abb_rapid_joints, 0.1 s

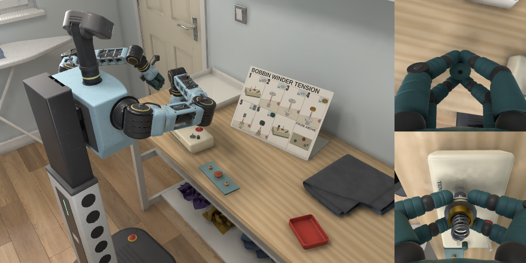R joints 74 8 -82 82 73 -94 85, 455 36 86, 0 -1 -100, 98 -21 0, 14, tips 19 -15 108, 19 16 108, -19 15 108, -19 -15 108. L joints 67 67 -66 127 59 -81 151, 495 238 177, 50 -1 -86, 5 -100 3, 0, tips 19 6 131, 19 -6 131, -19 -6 131, -19 5 131. Torso joints 662. Base. Camera -474 -1162 1032, 54 63 -56, 74 -67 -5
T_ROB_R: MoveAbsJ [73.9,7.8,-82.0,81.8,73.3,-93.5,84.7], vmax, fine, tool0;
T_ROB_R: g_MoveTo 14.4;
T_ROB_R: Set_thumb [18.6,-14.9,108.0];
T_ROB_R: Set_index [18.6,15.6,108.4];
T_ROB_R: Set_middle [-18.6,15.2,107.9];
T_ROB_R: Set_ring [-18.6,-15.2,108.0];
T_ROB_L: MoveAbsJ [67.1,66.8,-65.6,126.7,59.3,-81.1,151.2], vmax, fine, tool0;
T_ROB_L: g_MoveTo 0.0;
T_ROB_L: Set_thumb [19.1,5.6,130.6];
T_ROB_L: Set_index [18.6,-5.8,130.7];
T_ROB_L: Set_middle [-18.6,-6.2,130.8];
T_ROB_L: Set_ring [-18.6,5.4,130.8];
Set_torso [662.3];
Set_base [0.0,0.0,0.0];

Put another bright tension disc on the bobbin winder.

T_ROB_R: MoveAbsJ [71.8,7.8,-83.3,81.1,71.4,-91.2,84.3], vmax, fine, tool0;
T_ROB_R: g_MoveTo 11.6;
T_ROB_R: Set_thumb [18.6,-13.6,107.6];
T_ROB_R: Set_index [18.6,14.7,107.6];
T_ROB_R: Set_middle [-18.6,13.3,106.2];
T_ROB_R: Set_ring [-18.6,-14.0,107.1];
T_ROB_L: Set_thumb [18.9,-2.1,127.2];
T_ROB_L: Set_index [18.6,6.9,124.5];
T_ROB_L: Set_middle [-18.6,7.0,124.4];
T_ROB_L: Set_ring [-18.6,-7.1,124.5];
Set_base [0.1,0.1,0.0];
